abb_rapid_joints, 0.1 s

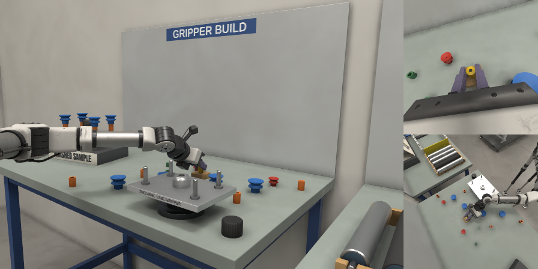R joints -71 86 91 83 138 46 -56, 918 368 46, 76 35 -54, 42 -91 1, 20. Torso joints 581. Base. Camera 388 -599 335, 48 86 -16, 88 -48 2
MoveAbsJ [-71.3,85.5,91.5,82.9,138.1,46.0,-55.8], vmax, fine, tool0;
g_MoveTo 20.4;
Set_torso [580.9];
Set_base [0.0,0.0,0.0];

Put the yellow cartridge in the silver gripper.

MoveAbsJ [-71.3,86.3,90.9,83.1,137.0,46.5,-55.3], vmax, fine, tool0;
g_MoveTo 0.1;
